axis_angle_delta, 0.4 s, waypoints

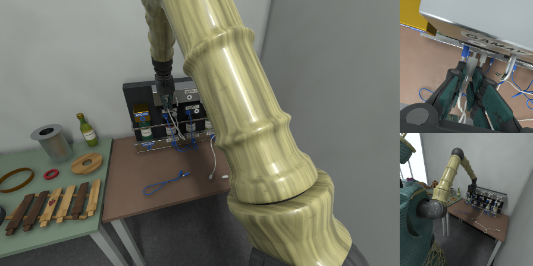R 818 -475 332, 14 -8 -99, -43 -90 1, 13. Base. Head -42 37. Camera 115 -59 761, 59 -53 -60, -67 -74 0

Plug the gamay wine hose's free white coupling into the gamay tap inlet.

position: 1.1 -0.3 0.2; rotation: 0.37 0.93 -0.01 1.4; gripper: 0.0
head: 0.2 0.0
